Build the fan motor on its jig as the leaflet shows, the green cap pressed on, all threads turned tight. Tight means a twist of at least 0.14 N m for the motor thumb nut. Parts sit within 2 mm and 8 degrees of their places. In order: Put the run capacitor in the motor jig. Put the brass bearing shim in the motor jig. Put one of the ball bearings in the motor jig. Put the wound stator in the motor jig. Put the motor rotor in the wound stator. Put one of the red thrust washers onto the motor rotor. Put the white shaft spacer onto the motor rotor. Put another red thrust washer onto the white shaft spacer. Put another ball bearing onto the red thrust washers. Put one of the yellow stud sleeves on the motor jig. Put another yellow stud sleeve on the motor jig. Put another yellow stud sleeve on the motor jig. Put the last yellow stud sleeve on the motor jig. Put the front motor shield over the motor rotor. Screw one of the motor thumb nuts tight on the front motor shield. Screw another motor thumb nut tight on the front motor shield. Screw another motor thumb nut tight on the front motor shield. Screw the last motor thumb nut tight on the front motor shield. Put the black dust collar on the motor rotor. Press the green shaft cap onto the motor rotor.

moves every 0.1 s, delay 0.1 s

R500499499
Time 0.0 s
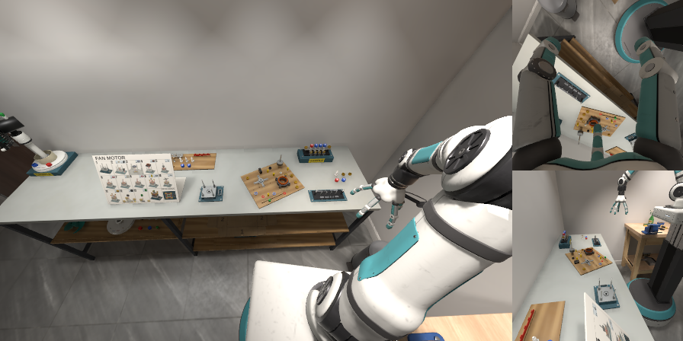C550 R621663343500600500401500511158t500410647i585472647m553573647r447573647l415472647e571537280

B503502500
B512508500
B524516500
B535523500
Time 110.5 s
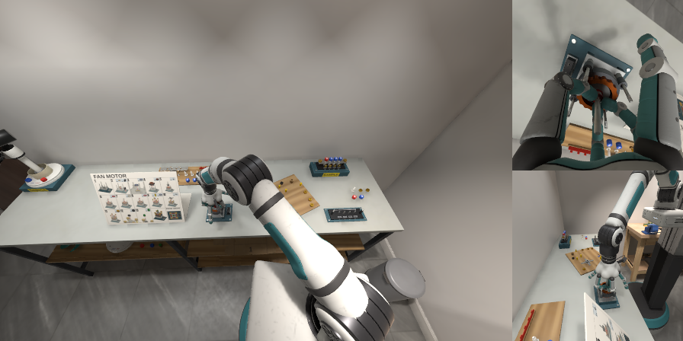C550 R446720372500600500409500541012t500486632i589471646m508512632r492512632l401468641e497588316

Rt500499500m500499500r500499500
Rm500501500r500501500
Rt500499500m500501500r499501500
Rt500499500m501502500r499502500
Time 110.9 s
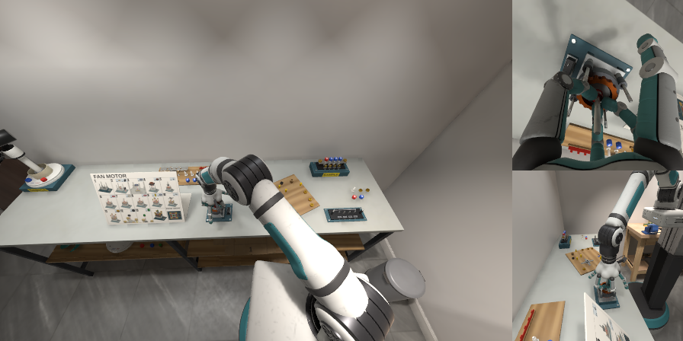C550 R446720372500600500409500541012t500486632i589471646m508512632r492512632l401468641e497588316

Rt500496500i510497495m503503500r498503500l494498496
Ri513496492m503503501r498503501
Rt500497501i513496492l489497491
Ri512497492l492498493
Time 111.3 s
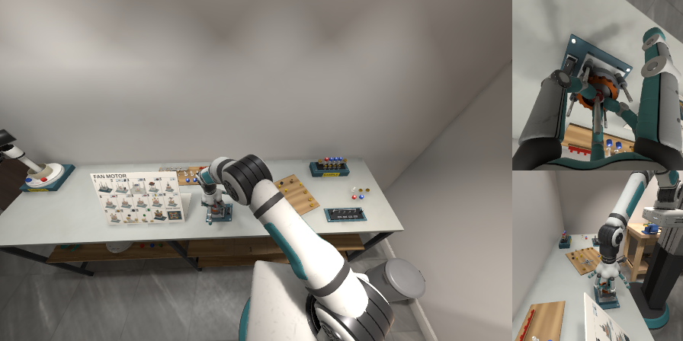C550 R446720372500600500409500541019t500482632i598468641m510514632r490514632l398467638e497588316

Ri512497491l494498495
Ri509497492l495498496
Ri505498495
hold
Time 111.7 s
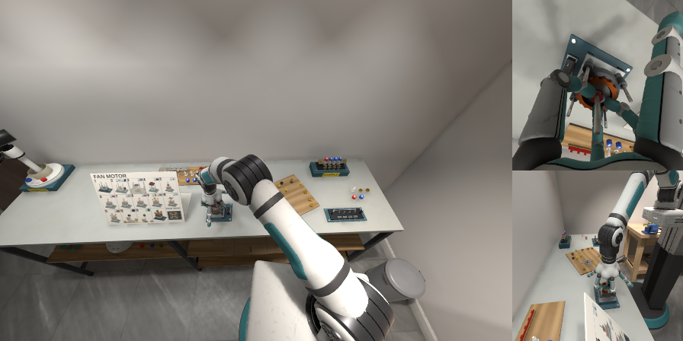C550 R446720372500600500409500541021t500481633i609465633m511515632r489515632l392465634e497588316

Rl496499496
hold
R501489499t500497500m502503500r498503500
R501472499t500495500m503504500r497504500
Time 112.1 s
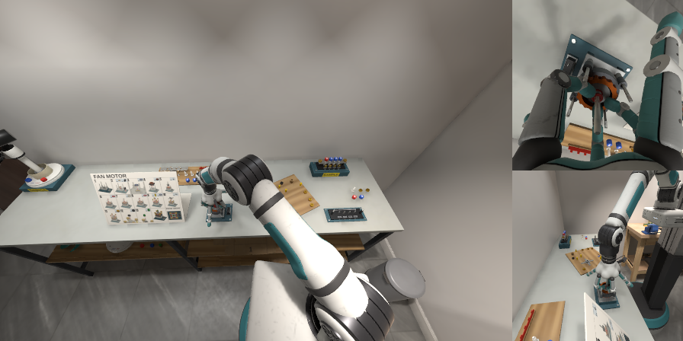C550 R446719372500600500409500541021t500481633i609465633m511515632r489515632l388464630e497588316

R503458498
R508450498
R521457499500499500500
R538475499500498499500
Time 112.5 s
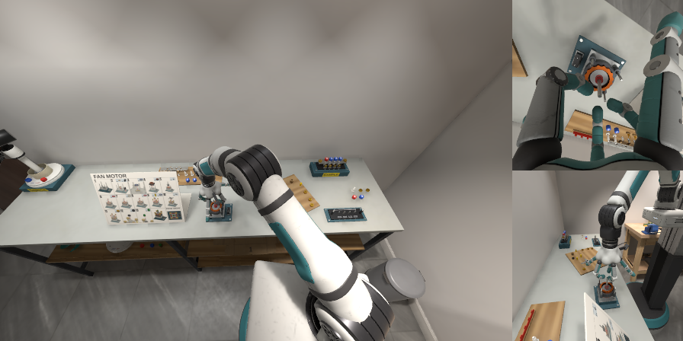C550 R448701372500600500409499541030t500477633i609465633m513519632r486519632l388463629e501577313

R551493499500496499500
R554505498500494500500
R554511498500493500500
R553514498500492500500
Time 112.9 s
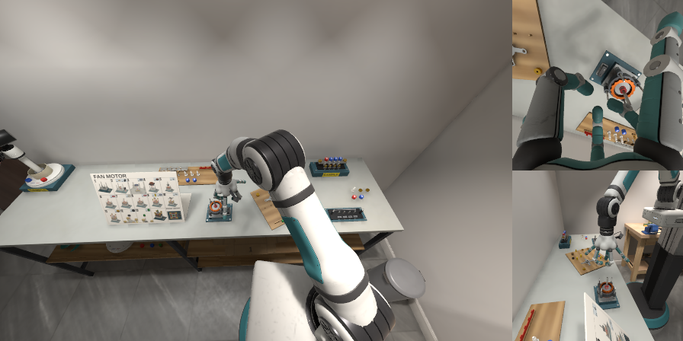C550 R469700372500600500406500535031t500477633i609465633m514519632r486519633l388463629e510566312

R553514498500491500500
R554514498500490499500
R554513498500489499500
R554514498500489500500
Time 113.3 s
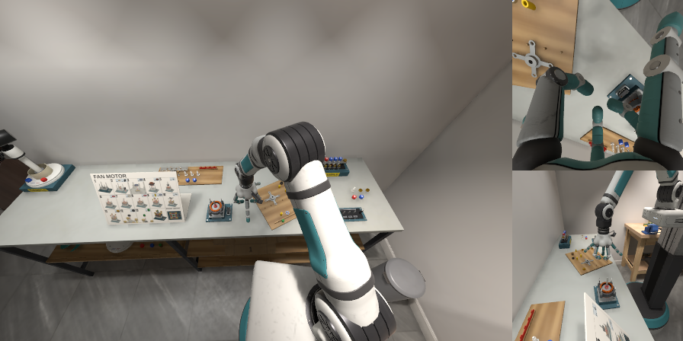C550 R492706372500600500402500521031t500477633i609465633m514519632r486519633l388463629e520563315

R553514498500489500500
R553514498500489499500
R554514498501490499500
R554514498501490500500
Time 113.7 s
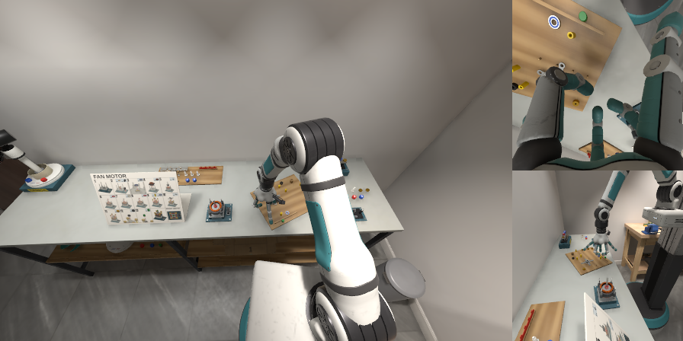C550 R515713372500600500400500504031t500477633i609465633m514519632r486519633l388463629e530563319

R553514498500491500500
R553515498500492499500
R547520498500493499500
R536527498500495499500
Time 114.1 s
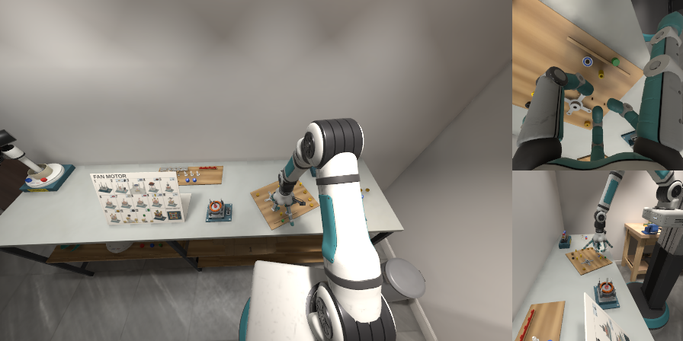C550 R538720372500600500400500491031t500477633i609465633m514519632r486519633l388463629e542566324

R523527499
R510520500501499500500
R503512499
hold
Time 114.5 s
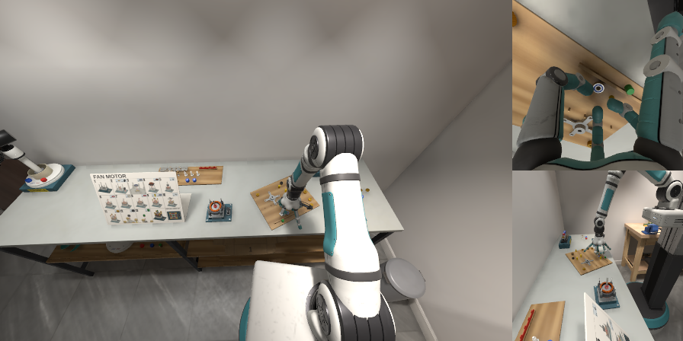C550 R546731371500600500401500487031t500477633i609465633m514519632r486519633l388463629e548574330

hold
hold
hold
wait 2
R500508498
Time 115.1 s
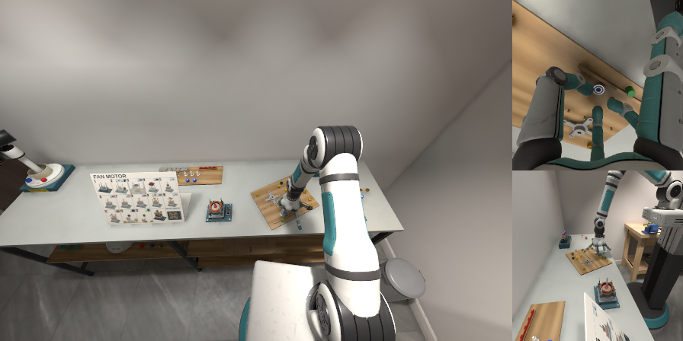C550 R546731371500600500401500487031t500477633i609465633m514519632r486519633l388463629e548575331

R499516498
R499515499
R500509499
hold
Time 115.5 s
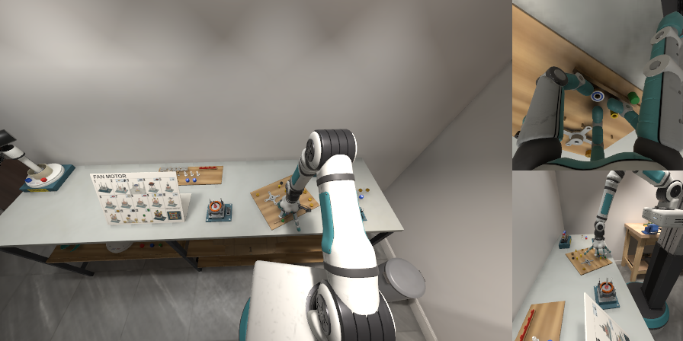C550 R545737371500600500401500487031t500477633i609465633m514519632r486519633l388463629e548579333

hold
R501499499
hold
Rt500502500i504499496m499499500r501499500
Rt500506500m497496500r503496500
R501500499
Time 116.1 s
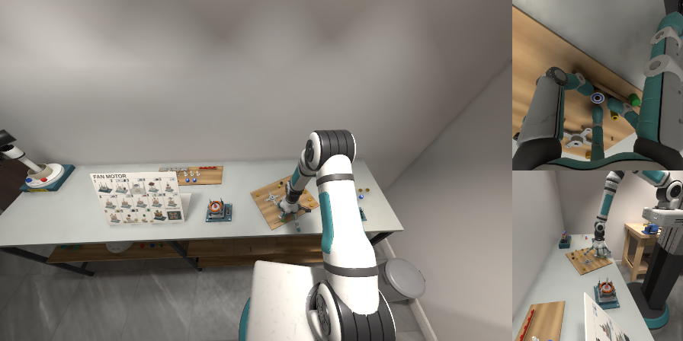C550 R545737371500600500401500487030t500477633i609465633m513519632r487519633l388463629e548580333

Rt500505500m497496500r503496500
Rt500505500m497496500r503496500
Rt500505500m497496500r503496500
Rt500503500m497496500r503496500
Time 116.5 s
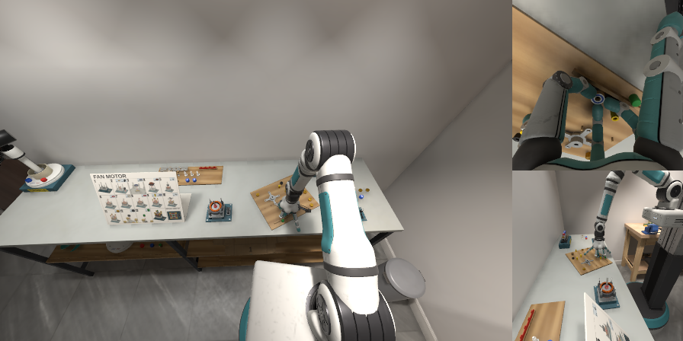C550 R545738371500600500401500487018t500484633i609465633m510514633r490514633l388463629e548580334

Rt500503497m498497497r502497497l501500501
Ri503499498l502501502
R500499499i502499498l503501503
R500497499t500504497l504501503
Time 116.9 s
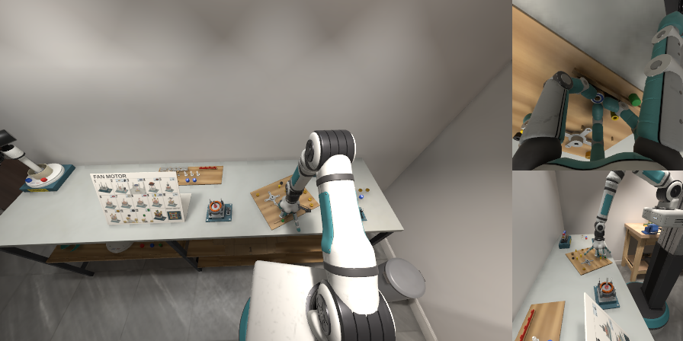C550 R545738371500600500401500487016t500484633i610464632m509513632r490513633l388464630e548580334

R500491499i499500500r502497498l504501503
R499483498500501500500t500505497i497501502m498497498l503501503
R490473499500502500500t500506496i496502503m498496497r503496497l502501502
R479466499500503500500
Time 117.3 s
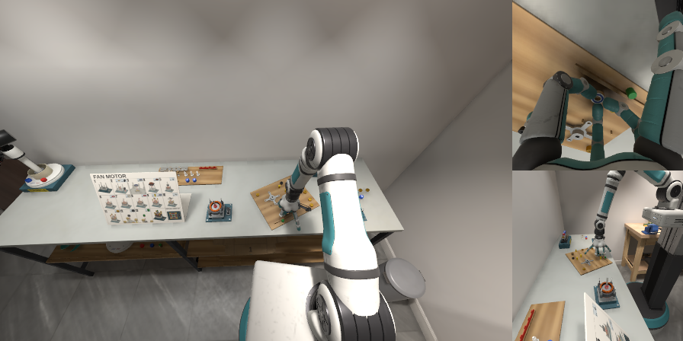C550 R544733371500600500401500488016t500484633i608465633m509513632r490514633l392465633e547577332

R466468500500504500500t500507495i498501502m497495496r503495496
R457475499500505500500i498500502r504494496l502500501
R453481500499507500500
R452483500500508500500t500508494i498501502m496494495r504493495l502501501
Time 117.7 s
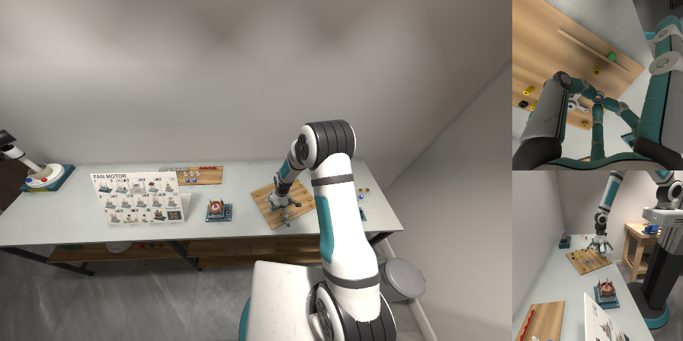C550 R528720371501600500400501495016t500485633i606466635m510513632r490514633l395466635e539568325

R452484500500508501500
R451484500500509501500t500509493i498501501m495493495r505492494l501501501
R451484500500509501500
R452484499500509501500t500510492i498500501m495492494r505492493l502500501
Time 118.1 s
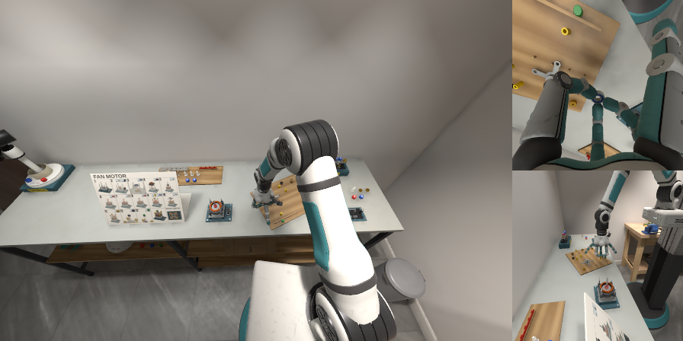C550 R507714372501600500400501509016t500485633i603467637m509513632r490514633l396467636e528565320

R452484500500509500500
R451483500500510500500t500511491i499500501m494492493r506491492l502500501
R451484500500509501500
R452484500500509501500t500512490i498501501m494491492r507490492l501501501
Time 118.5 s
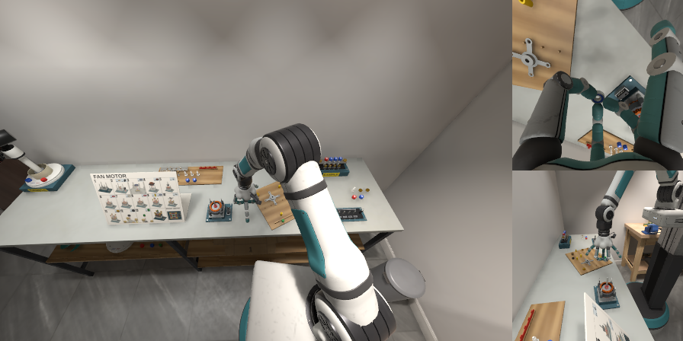C550 R483706372501600500403501524016t500485633i602467638m509513632r490513633l398467638e516565315

R452484500500509501500
R452484499500508501500t500513490i498501501m493490492r507489491l502501502
R452483499500507500500t500514489m493490491
R452484500500506500500
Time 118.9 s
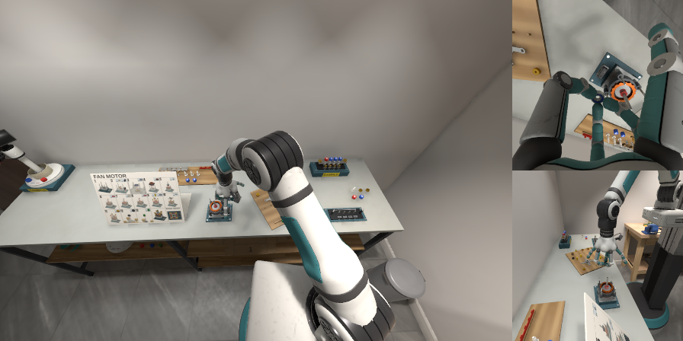C550 R464700372500600500406500535016t500485633i600468639m509513632r490513633l400468639e510567312

R457491500500505501500t500515488i499500501m493489491r508488490l502500501
R465498499500504501500
R481505499t500516487i498500502m492488490r509487489
R494509499
